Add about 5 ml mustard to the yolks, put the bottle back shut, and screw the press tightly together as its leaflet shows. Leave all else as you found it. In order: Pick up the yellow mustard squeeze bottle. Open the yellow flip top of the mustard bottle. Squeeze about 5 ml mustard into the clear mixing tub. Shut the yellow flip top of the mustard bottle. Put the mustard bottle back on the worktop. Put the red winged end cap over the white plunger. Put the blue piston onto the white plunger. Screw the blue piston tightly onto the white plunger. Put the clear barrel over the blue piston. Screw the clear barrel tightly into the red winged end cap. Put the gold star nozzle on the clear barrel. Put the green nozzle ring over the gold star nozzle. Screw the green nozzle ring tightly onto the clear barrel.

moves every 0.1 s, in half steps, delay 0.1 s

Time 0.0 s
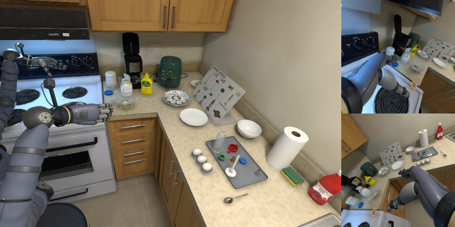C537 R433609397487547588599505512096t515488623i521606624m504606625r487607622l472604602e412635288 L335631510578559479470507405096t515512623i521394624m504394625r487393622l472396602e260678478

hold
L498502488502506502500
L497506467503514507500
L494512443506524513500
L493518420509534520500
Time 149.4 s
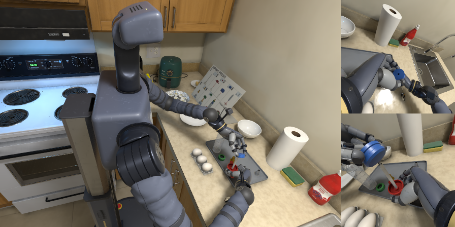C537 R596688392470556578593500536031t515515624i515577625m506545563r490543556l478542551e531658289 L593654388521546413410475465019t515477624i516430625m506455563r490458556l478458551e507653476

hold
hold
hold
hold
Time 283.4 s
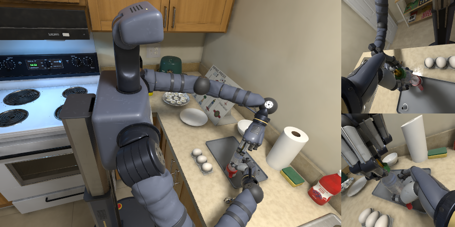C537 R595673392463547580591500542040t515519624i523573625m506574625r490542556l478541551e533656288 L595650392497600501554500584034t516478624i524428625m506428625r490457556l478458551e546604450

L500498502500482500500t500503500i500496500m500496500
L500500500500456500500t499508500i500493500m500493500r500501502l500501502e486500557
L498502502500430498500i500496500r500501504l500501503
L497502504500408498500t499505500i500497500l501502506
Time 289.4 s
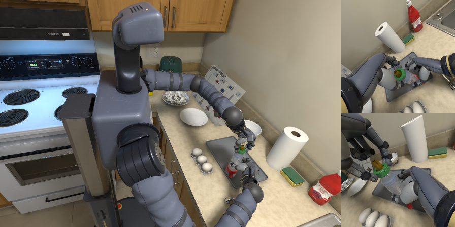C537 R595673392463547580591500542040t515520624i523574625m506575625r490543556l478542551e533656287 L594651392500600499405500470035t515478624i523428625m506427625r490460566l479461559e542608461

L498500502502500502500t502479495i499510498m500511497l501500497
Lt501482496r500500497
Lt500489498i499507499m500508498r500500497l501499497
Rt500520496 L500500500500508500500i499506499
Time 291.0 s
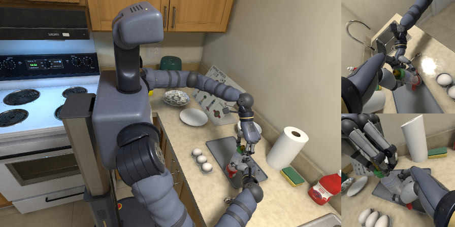C537 R595673392463547580591501541040t515520624i523574625m506575625r490543556l478542551e533656287 L594651393500600501487499599031t515476624i523430625m506429625r490458556l478458551e538610471

L500500498498602502500
L500500498498594502500e536482406
L499500496500576500500t500484496i500507499r499499499
L498500498500550500500t500493499i500503500m500504499r500499500
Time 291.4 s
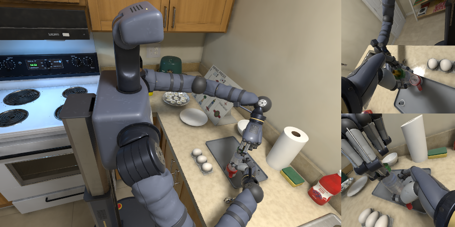C537 R595673392463547580591501542040t514520624i523574625m506575625r490543556l478542551e533656287 L595651393500600500552500586031t515476624i523430625m506429625r490458556l478458551e545607453

L498500498500522500500t500501500i500499500m500499500r500501500
Lt500502500i499498500m500498500r500501500
Lt500503500i499497500m500497500
L500500500500480502500t500503500i500496500m500496500
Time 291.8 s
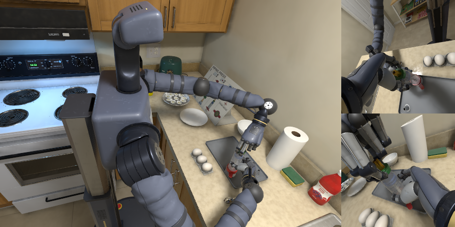C537 R595673392463547580591500542040t514520624i523574625m506575625r490543556l478542551e533656287 L595651393500600500559500580036t516479624i523428625m506427625r490458556l478458551e546606450

L500500498500454502500t499507500i500494500m500494500r500500503l500501501
L500500502500428500500t499507500r500501503l501502505e476510581
L497500504500408500500t499505500i500497500r500501507l500501504
L497498504500404500500l501501506
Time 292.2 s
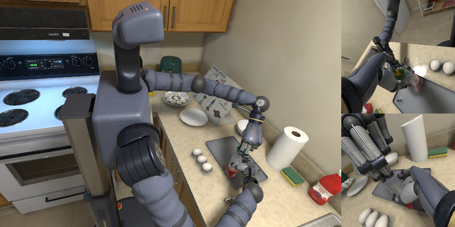C537 R595673392463547580591500542040t514520624i523574625m506575625r490543556l478542551e533656287 L595651392499600501513499599049t515486624i523422625m506421625r490459560l478460554e541608465

L498500500500406500500i501499500r500500503
L498500498498410498500r500500502l501501504e474472557
L498500498498416500500r500500502l500500502
L498498500500420500500e491488517
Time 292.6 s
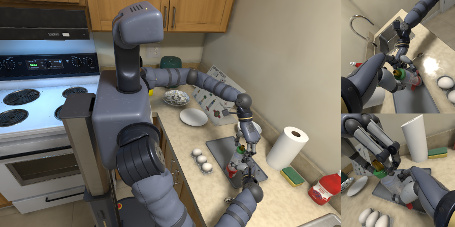C537 R595673392463547580591500542040t514520624i523574625m506575625r490543556l478542551e533656287 L594652392499600500448500585050t515486624i524421625m506421625r490460564l479461559e535603477

Rt502520495 L498500500500418500500r500500502l500500501e496532499
L500500498500412500500e503554482
L502500498500406500500
L500500498500400500500
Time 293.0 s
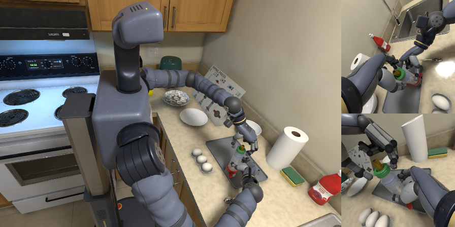C537 R595673392463547580591500542040t515520624i523574625m506575625r490543556l478542551e533656287 L594651392499600499404500527050t515486624i524421625m506421625r490460566l479461560e536610474

L500500498502406500500t500491500i500508500m500508500
L500500498502420500500t500488500i500512500m500512500
L500500500502446500500t500488500
L500500502502476502500t501497500i499500500m500501500
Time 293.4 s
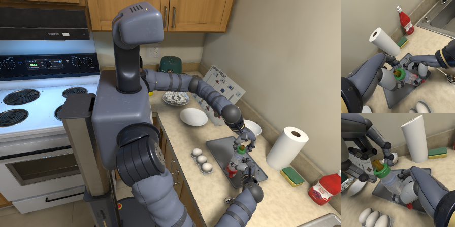C537 R595673392463547580591500542040t515520624i523574625m506575625r490543556l478542551e533656287 L594651392500600499402500479033t514478624i524431625m506428626r490460566l479461560e541612463

L498500502502494502500t501491498i499500499m500503498r500500498l500500498
Lt502484495i499504498m500507496r500500497l501500497
Lt502484495i499507498m500509496
L500500500500502500500t501483495i499510498m500513496r500500497l501499497
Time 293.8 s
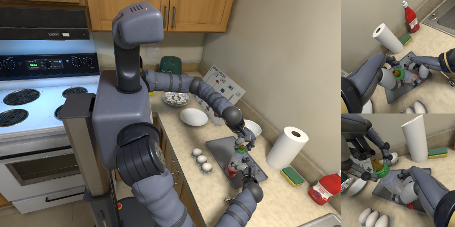C537 R595673392463547580591500542040t515520624i523574625m506575625r490543556l478542551e533656287 L594651392500600500403499476031t515475623i523430624m506427625r490460563l479461557e541612462

L500500500500522500500t501484496r500500497
L500500502500548500500l500500498
L499500504500574500500t500483496i499508499m499511497r500500497l500500498e478490553
L498500502500590500500l500500498
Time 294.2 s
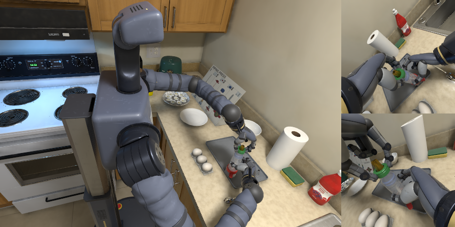C537 R595673392463547580591500542040t515520624i523574625m506575625r490543556l478542551e533656287 L594652392499600500400499510030t516476624i523431625m506429625r490460560l479460555e538611469

L500500502498594500500
L500500502498594500500m500510497r500499498l500499498e480490538
L502500502498590500500
L502500500498586500500
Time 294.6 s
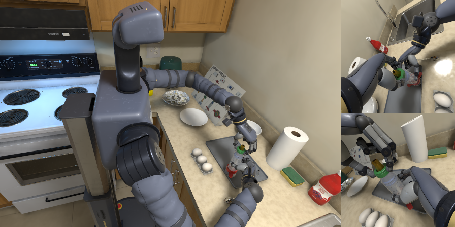C537 R595673392463547580591500541040t515520624i523574625m506575625r490543556l478542551e533656287 L594652392499600501430499572030t516476624i523431625m506429625r490459558l479459552e535609477

L502500500498586500500r499499498l500499499
L500500500498588500500
L500500500498592500500
L500500498500596502500t499482496r500498499e534494430
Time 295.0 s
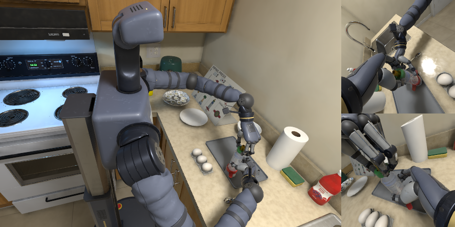C537 R595673392463547580591500541040t515520624i523574625m506575625r490543556l478542551e533656287 L594652393500600500489500599031t516476624i523431625m506429625r490458556l478458551e538612470

L500500498500596502500
L501500496498582500500
L500500498498562500500t499487497i500505499m500507498
L498500500500536500500t500496499i500501499m500502499r500501500
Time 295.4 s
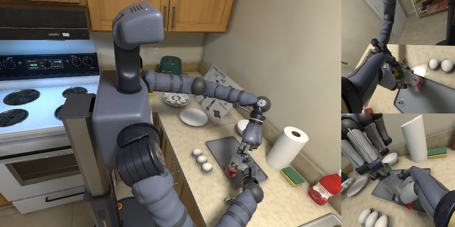C537 R595673391463547580591500541040t515520624i523574625m506575625r490543556l478542551e533656287 L595652392500600499547501588031t516476624i523431625m506429625r490457556l478458551e544609454

Lt500501500i500499500m500499500
Lt500502500i500498500m500498500
L500500500500494502500t500503500i500497500m500497500e499492506
L500500498500472500500t499504500i500494500m500496500e491500533
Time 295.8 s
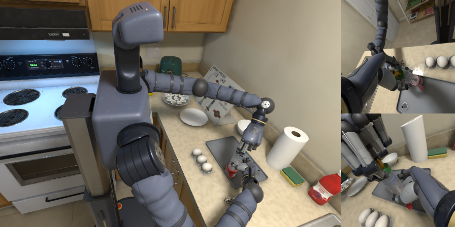C537 R595673392463547580591500542040t515520624i523574625m506575625r490543556l478542551e533656287 L595652392499600500550501586036t516479624i524429625m506427625r490458556l478458551e545608453

L500500500500444500500t499508500i500492500m500494500r500501502l500500503
L498500502500418500500t499507500r500502506l500501504
L497500504500404500500t499504500l500501503
L498500502500406500500l501502505e467488574
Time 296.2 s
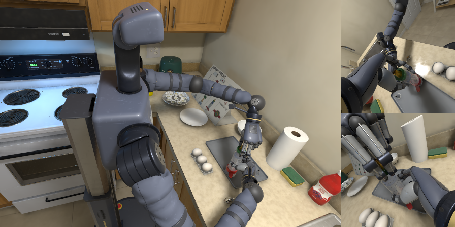C537 R595673392463547580591500542040t515520624i523574625m506575625r490543556l478542551e533656287 L595652393499600500487499599050t515486624i524422625m506421625r490460561l478459555e539611468

L498498498500410500500i500499500r500500502
L498498498498414500500r500500502l500500502
L498500498498418500500r500500502l500500502e487504520
L498500498500418500500r500500502e495542495
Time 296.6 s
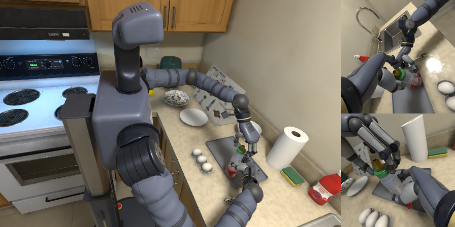C537 R595673392463547580591500542040t515520624i523574625m506575625r490543556l478542551e533656287 L594652392500600500437500577050t515486624i524421625m506421625r490460563l478460558e535607477

L498500500500408500500r500500502e501556478
L500500500500398500500r500500502
L500500498502394500500
L500500498502398502500t500495500i500505500m500505500
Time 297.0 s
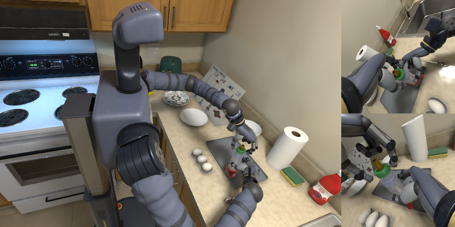C537 R595673392463547580591500542040t515520624i523574625m506575625r490543556l478542551e533656287 L594652392500600499401500515050t515486624i524421625m506421625r490460566l478461559e537615470

L500500498502414500500t500488500i500512500m500512500
L500500500502436500500t500488500
L498500500502464502500t500497500i500501500m500501500
Lt501494498i499500499m500502498r500500498l501500499
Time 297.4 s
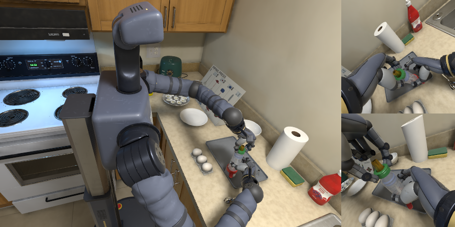C537 R595673392463547580591500542040t515520624i523574625m506575625r490543556l478542551e533656287 L594651392500600499406500467034t514478625i524430625m506428626r490460566l478461559e541617459

Lt502486497i499503499m500506497r500500497l501500497
L500502502502500500500t501489498i499504499m500506498
Lt501489498i500506499m500508498r500500497
Li500507499m500509498r500500497l500500498
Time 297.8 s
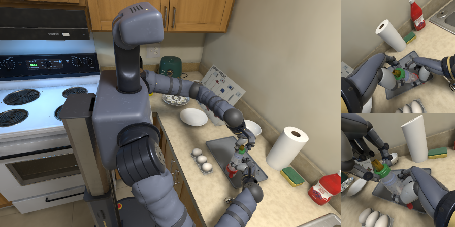C537 R595673392463547580591500542040t515520624i523574625m506575625r490543556l478542551e533656287 L594652392500600500406500466032t515475624i523429625m506428625r490460563l479460557e541616458

L500500500500514500500t500489498l500500498
L500500502500536500500r500500497l500499498e491490533
L500500502500560500500t500488497i499505499l501499498
L498502502500580500500t500486497i499505499r500499497l500499498
